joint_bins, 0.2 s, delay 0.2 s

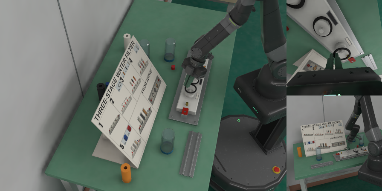R joints 26 35 111 33 23 -71, 412 -179 95, 32 9 -94, -27 96 0, 5. Torso joints 509. Base. Camera 988 610 1248, -25 -56 -79, -91 41 -1

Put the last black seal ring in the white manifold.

129 132 128 135 124 120 0 128 128 128 128
